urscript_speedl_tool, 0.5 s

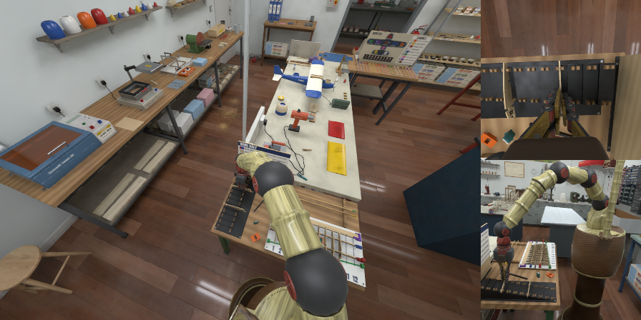R 15 960 534, 0 100 0, 33 0 94, 2. Base. Camera 1039, 0 78 62, 100 0 0

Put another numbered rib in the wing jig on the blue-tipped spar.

speedl(in_tool([-0.049, -0.012, -0.062, 0.00, 0.00, 0.12]), a=5)
rq_move(255)
set_base([0.000, 0.000, 0.000])
